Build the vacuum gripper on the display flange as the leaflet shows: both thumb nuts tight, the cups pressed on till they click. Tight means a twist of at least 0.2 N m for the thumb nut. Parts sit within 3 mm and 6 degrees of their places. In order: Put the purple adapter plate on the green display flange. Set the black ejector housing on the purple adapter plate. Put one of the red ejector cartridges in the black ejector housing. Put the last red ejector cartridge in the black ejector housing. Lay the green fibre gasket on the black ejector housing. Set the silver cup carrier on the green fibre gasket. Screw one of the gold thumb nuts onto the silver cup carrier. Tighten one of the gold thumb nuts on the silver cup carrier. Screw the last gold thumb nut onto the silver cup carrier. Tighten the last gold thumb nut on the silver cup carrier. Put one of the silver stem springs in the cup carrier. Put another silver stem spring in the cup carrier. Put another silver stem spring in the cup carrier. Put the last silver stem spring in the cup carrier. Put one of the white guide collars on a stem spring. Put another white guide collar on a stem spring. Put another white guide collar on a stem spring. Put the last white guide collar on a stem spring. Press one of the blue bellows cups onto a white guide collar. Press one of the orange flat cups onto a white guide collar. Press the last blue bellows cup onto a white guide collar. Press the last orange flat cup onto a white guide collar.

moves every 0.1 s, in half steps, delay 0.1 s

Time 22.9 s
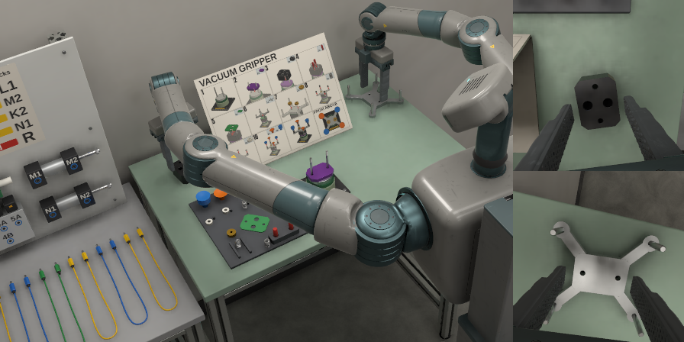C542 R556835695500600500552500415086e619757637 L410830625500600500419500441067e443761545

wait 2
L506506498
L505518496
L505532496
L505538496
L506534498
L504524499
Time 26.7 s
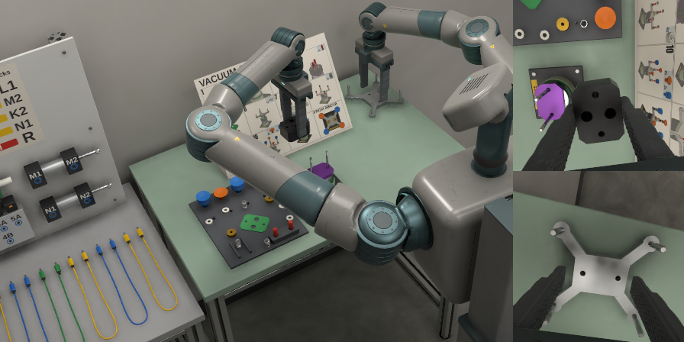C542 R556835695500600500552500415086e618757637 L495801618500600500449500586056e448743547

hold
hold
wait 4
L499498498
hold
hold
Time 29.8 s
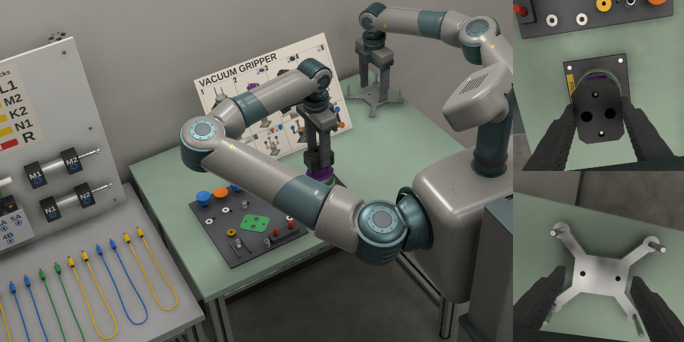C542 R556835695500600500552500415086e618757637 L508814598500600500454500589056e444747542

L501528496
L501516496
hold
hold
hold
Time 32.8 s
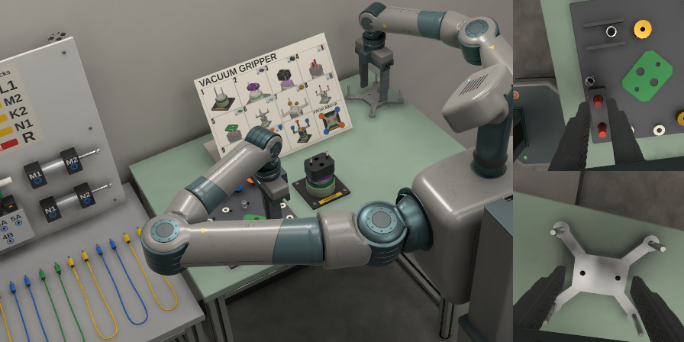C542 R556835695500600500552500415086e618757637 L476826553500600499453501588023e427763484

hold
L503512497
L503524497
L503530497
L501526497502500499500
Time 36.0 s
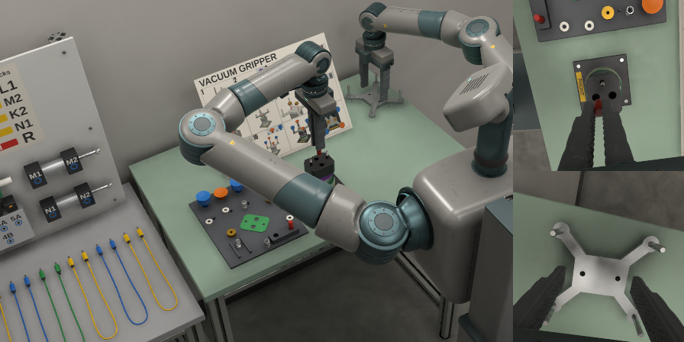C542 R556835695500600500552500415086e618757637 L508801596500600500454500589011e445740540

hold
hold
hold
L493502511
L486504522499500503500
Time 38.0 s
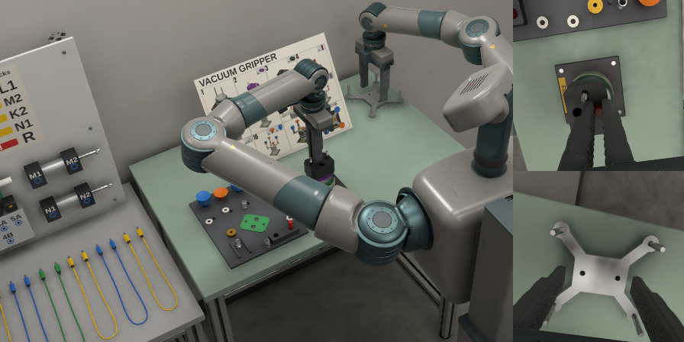C542 R556835695500600500552500415086e618757637 L506815601500600500454500589011e444748543

L501500497500500500505
hold
hold
L501492497
L501470497
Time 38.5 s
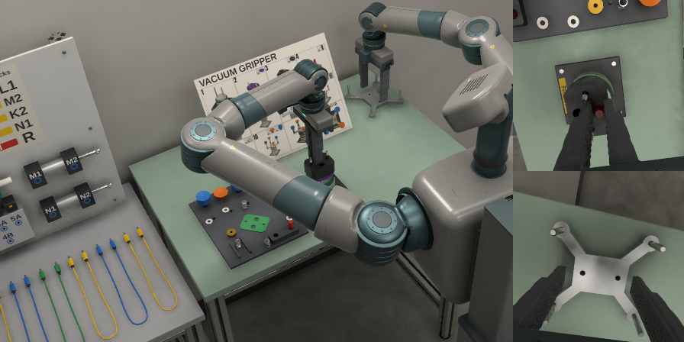C542 R556835695500600500552500415086e618757637 L505816601500600500454500589016e444748543

L500444494
L492420477
L482416453
L467450423
L457496401500500500506e455508412
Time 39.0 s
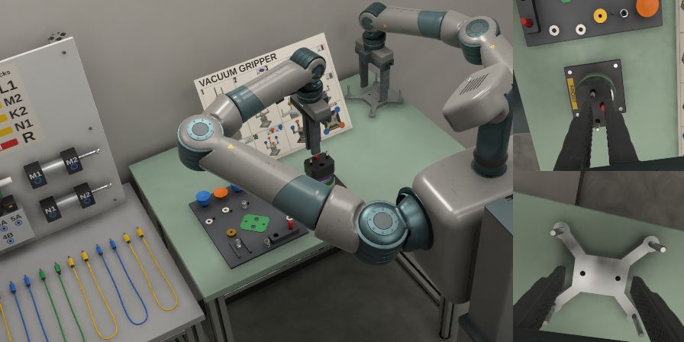C542 R556835695500600500552500415086e618757637 L504804597500600500454500589016e443743540

L451538388e448530399
L449560384
L449568384
L450570386
L453568389
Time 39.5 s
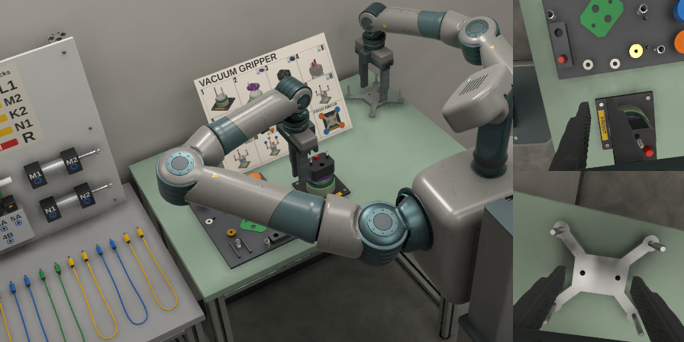C542 R556835695500600500552500415086e618757637 L493812575500600501454499589022e433748519

L458564396498498501500
L468560420
L480554448
L492538475
hold
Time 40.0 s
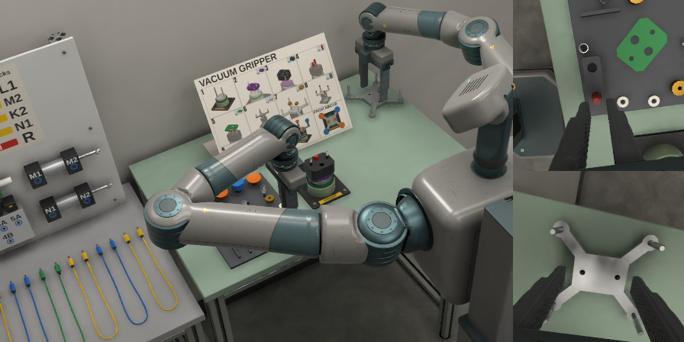C542 R556834695500600500552500415086e618757637 L486825559500600500453500588022e427759498

hold
hold
hold
L502510499
L504522499
L504530499e500508506
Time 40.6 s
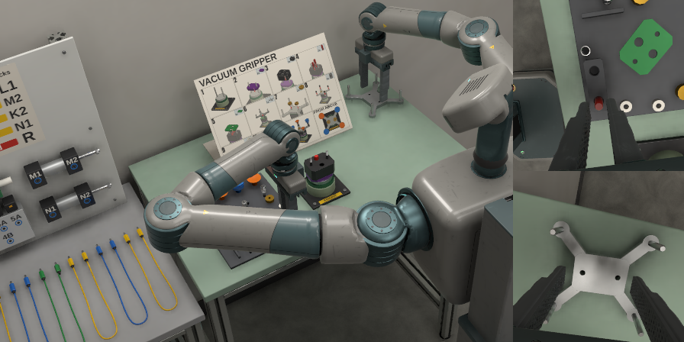C542 R556834695500600500552500415086e618757637 L486827558500600500453500588022e427760497

L504526499
L502516499
hold
hold
hold
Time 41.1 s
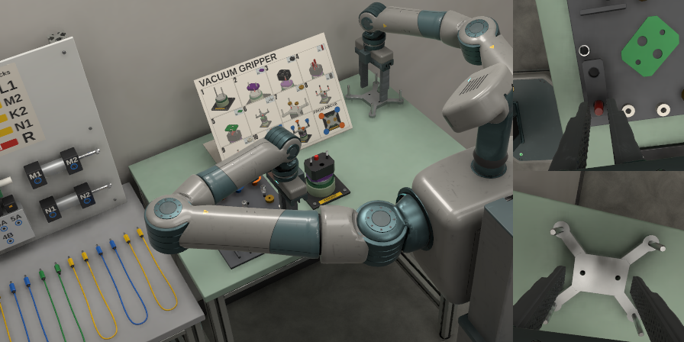C542 R556835695500600500552500415086e618757637 L486832558500600500453500588022e427761497

L504498499500500500478
hold
hold
hold
L502494499
L502476499
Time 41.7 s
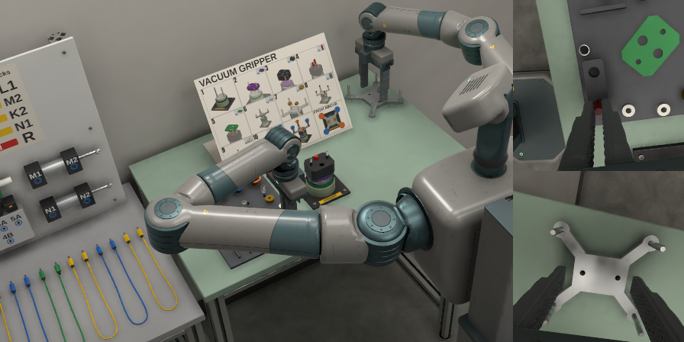C542 R556835695500600500552500415086e618757637 L486832558500600500453500588010e427762497

L505452502
L520434523
L539426546
L555428568500502500500
L566430581e532442616
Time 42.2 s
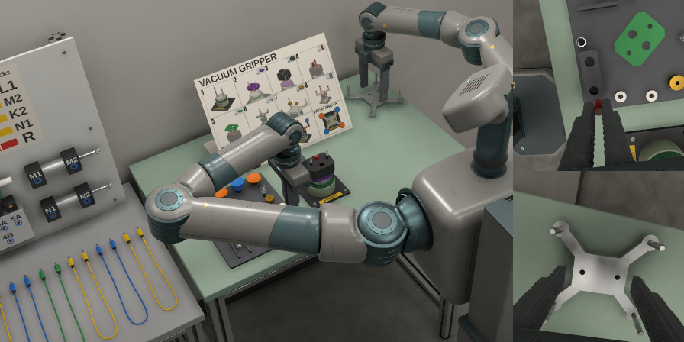C542 R556834695500600500552500415086e618757637 L489822562500600500453500588010e428757501

L570434586
L572434587
L569438584
L565442579
L554452564
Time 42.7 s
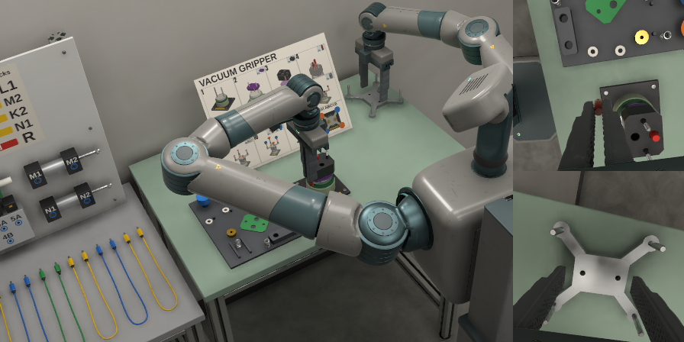C542 R556835695500600500552500415086e618757637 L502809580500600500454500589010e435746525

L542464547
L526478527
L513488514
L506494504
hold
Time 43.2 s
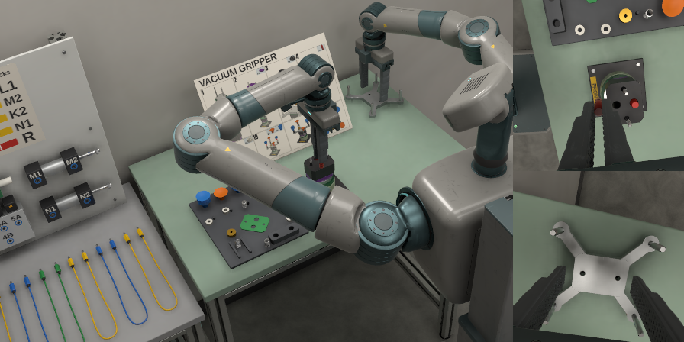C542 R556835695500600500552500415086e618757637 L509804588500600500454500589010e442741536

hold
L503500520
L505502539
L504510547e518502534
L503514539e516502528
L503518522e508508518
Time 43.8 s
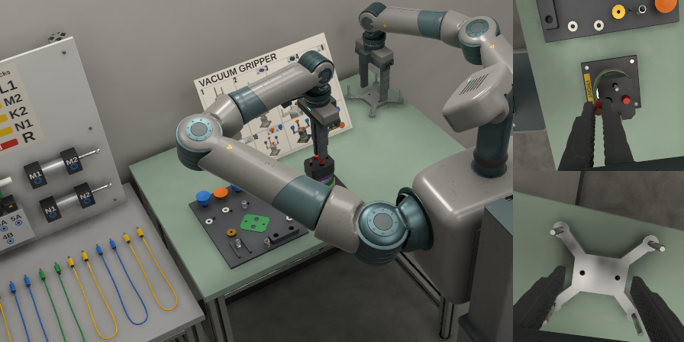C542 R556834695500600500552500415086e618757637 L509804592500600500454500589010e443741539

L503516508
L502518499
L501520497
L502530499
L502540499
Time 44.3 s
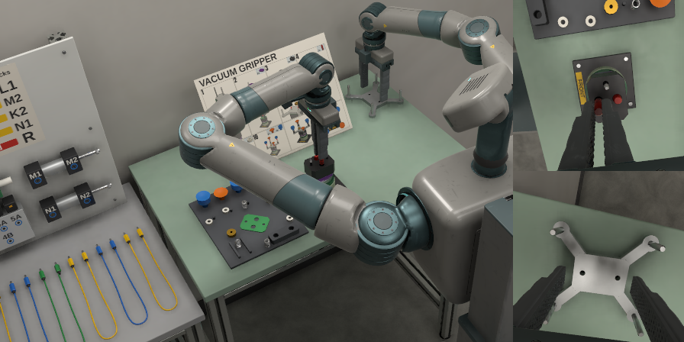C542 R556834695500600500552500415086e618757637 L509808595500600500454500589010e444743541

L502542499
L502534499
L501520497
hold
hold
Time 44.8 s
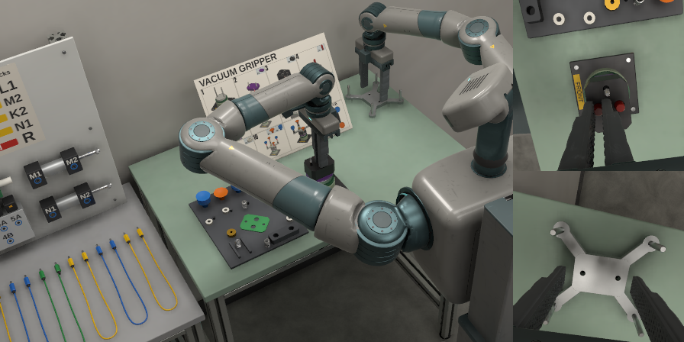C542 R556835695500600500552500415086e618757637 L509815595500600500454500589010e443747542

hold
L502500499498500501510
L502500499498500501506
hold
hold
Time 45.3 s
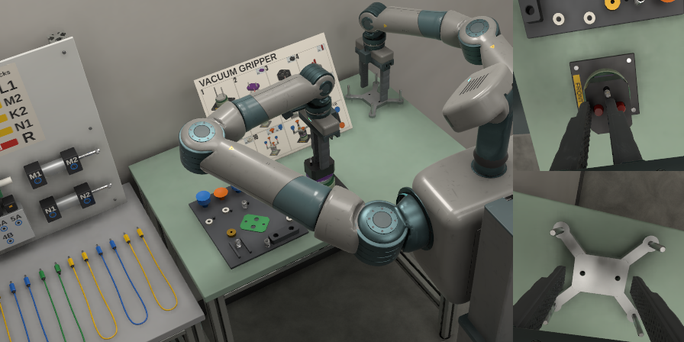C542 R556835695500600500552500415086e618757637 L509816595500600500454500589019e443747542

L501484497
L501458497
L489432491500496500500
L469416479500488500500e488460458
L443434465500476500500
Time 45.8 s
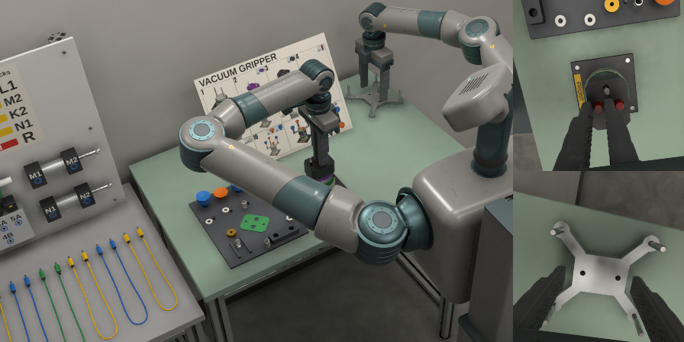C542 R556835695500600500552500415086e618757637 L509811595500600500454500589016e443745541

L419478450500462500500
L404526442500452500540
L397558440500448500540
L399572440500450500540
L401576439501452502527e460550395
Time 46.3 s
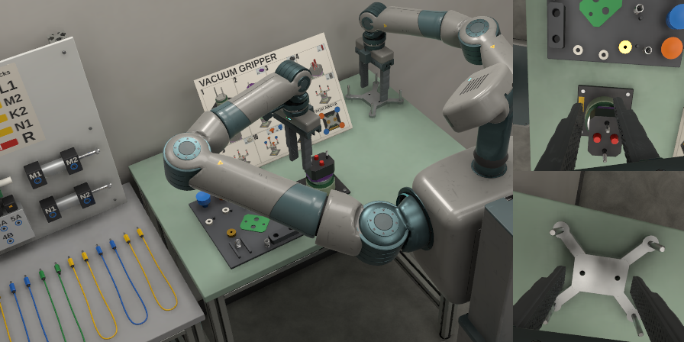C542 R556834695500600500552500415086e618757637 L493808586500600500433500574055e435746524

L401576439499452503500
L401576441499452503500
L401574441498452501500
L406576443500454500500
L420568452501462502500
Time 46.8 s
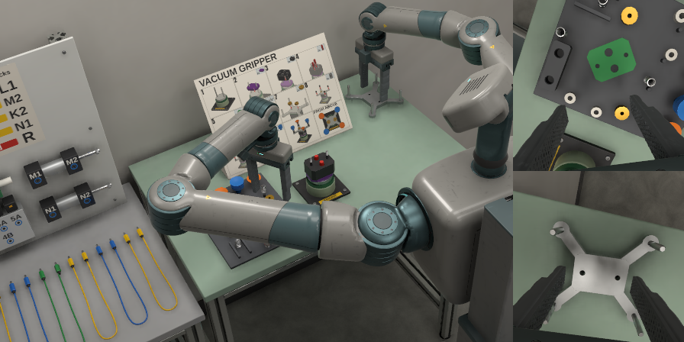C542 R556834695500600500552500415086e618757637 L473823575500600500412500548082e428756503

L446562466501474502500
L472546480501486502500
L489528493
L499512496
hold
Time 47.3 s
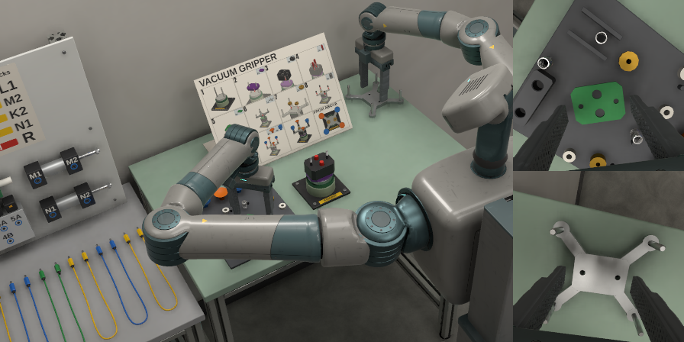C542 R556835695500600500552500415086e618757637 L461835568500600500405500531082e426764491

hold
L502498499
hold
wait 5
L504506501
L506514500500498500500
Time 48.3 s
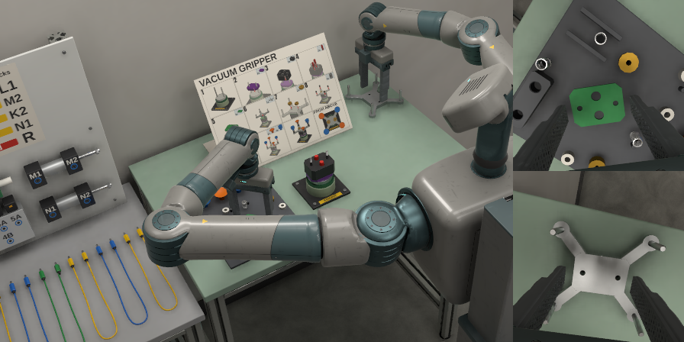C542 R556835695500600500552500415086e618757637 L461836568500600500405500531082e426764491

L506518500
L504516499
L504510499
hold
hold
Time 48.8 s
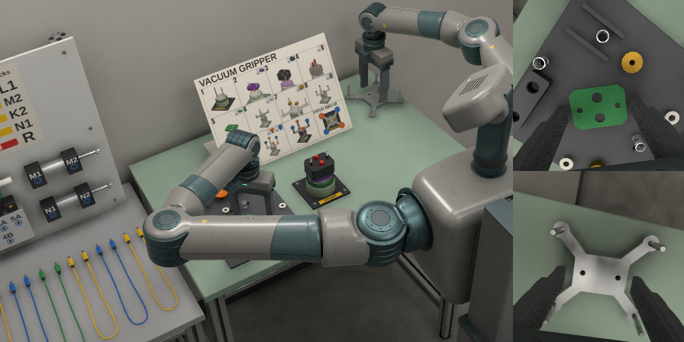C542 R556835695500600500552500415086e618757637 L462839568500600500405500530082e426765491

L502498499500500500460
L502498499500500500460
L502498499500500500460
L502498499500500500490
L502494499501500502490
L504470501500500500490
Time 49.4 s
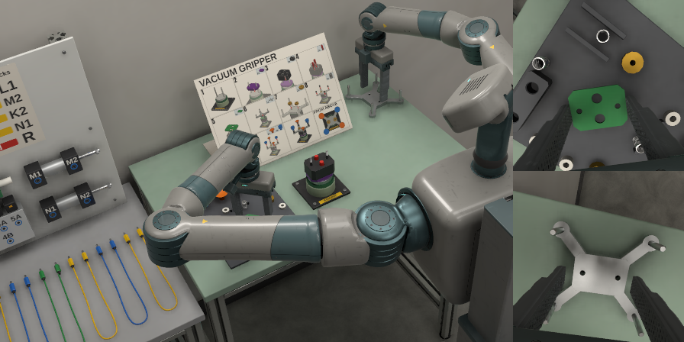C542 R556835695500600500552500415086e618757637 L462839568500600500405500530071e426765491

L508442504500498500500e502476512
L526414521500488500500e505458534
L545400539500474500500
L570402561500460500500
L585408574498450501500
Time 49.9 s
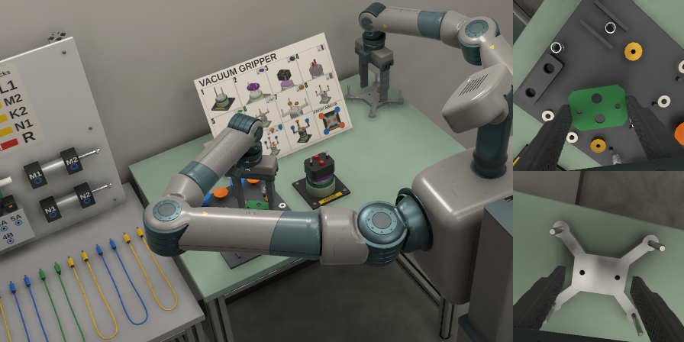C542 R556835695500600500552500415086e618757637 L466827572500600500403500522071e427760495

L594418582498444501500
L596422583500442500500
L597424585502442499500
L597424585502442499500e553434617
L596428583502444499500e561434614
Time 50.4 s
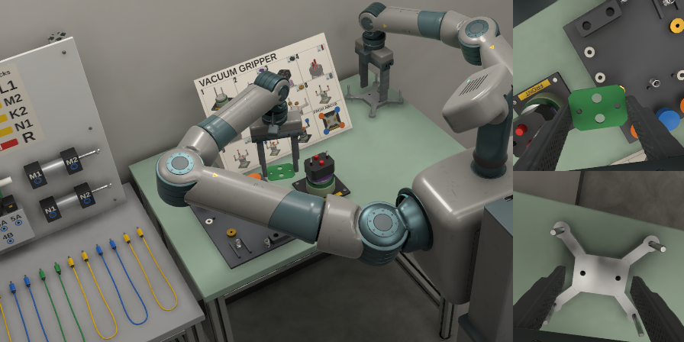C542 R556835695500600500552500415086e618757637 L483811589500600500401500484071e433748518

L591434581500446500500e561438602
L570466561500460500500
L547496539502474499500
L523514517502488499500
L508512506502494499500
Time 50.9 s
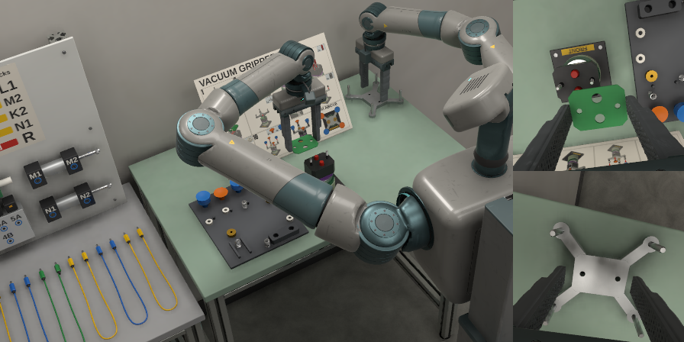C542 R556835695500600500552500415086e618757637 L498802602500600499410499455071e443737537

L504506501
hold
hold
hold
hold
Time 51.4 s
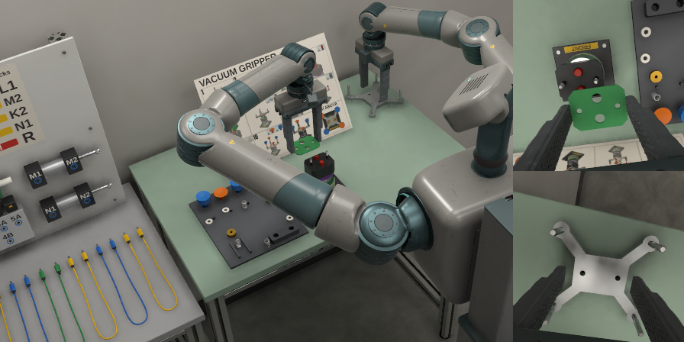C542 R556835695500600500552500415086e618757637 L499804603500600500411500454071e444738538

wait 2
L526500489
L548502479
L557508474
L549512477
L531516485
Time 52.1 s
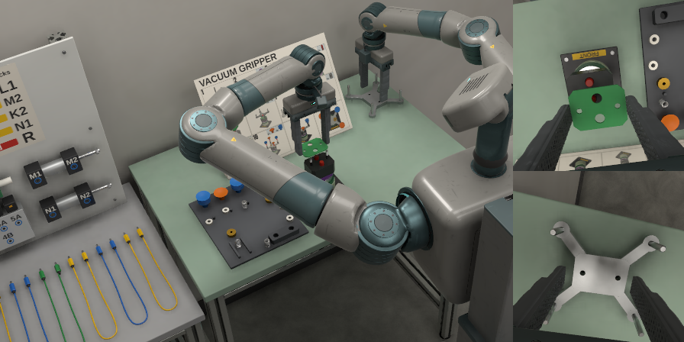C542 R556835695500600500552500415086e618757637 L505805600499600500411500454071e445738540

L516518492
L506518498
L502518499
L502514499
L501512497
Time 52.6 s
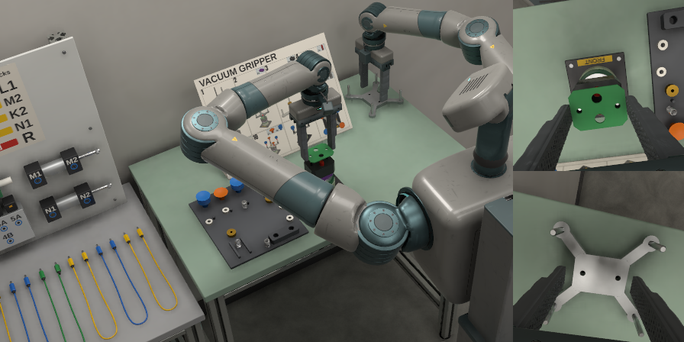C542 R556835695500600500552500415086e618757637 L507809599500600500411500454071e445739541

hold
hold
hold
hold
L502506499
L502514499
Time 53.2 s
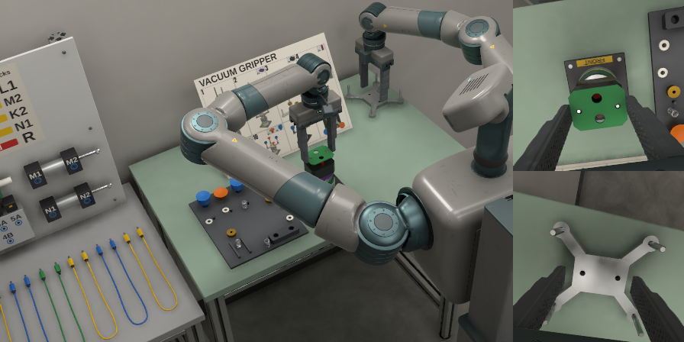C542 R556835695500600500552500415086e618757637 L507810599500600500411500454071e445740541

L502522499
L502524499
L502522499
L502522499
hold
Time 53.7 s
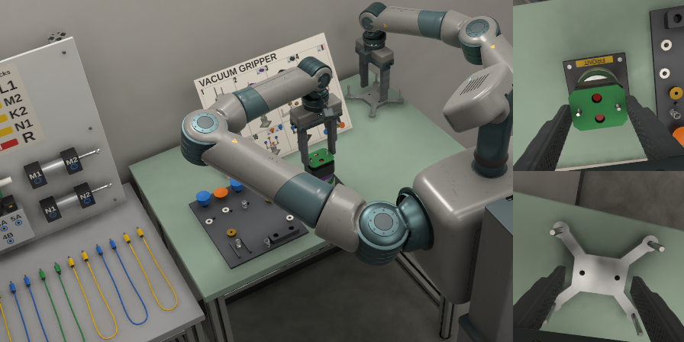C542 R556834695500600500552500415086e618757637 L507813599500600500411500454072e445741542

hold
hold
hold
hold
hold
